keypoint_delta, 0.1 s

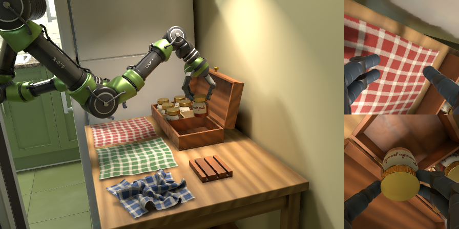R 78 362 1236, 7 98 17, -94 1 33, 43, tips 0 -33 144, 12 27 146, -12 27 146. L -270 456 1415, 34 91 23, 75 -41 52, 59, tips 0 39 145, 12 -37 147, -12 -37 147. Base. Camera 522, -2 33 94, 100 7 0

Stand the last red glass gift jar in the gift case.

R486500552484501512510500495t500531490i500475492m500475491 L500500500503498502496502497t500500500i500500500m500500500 B500500500
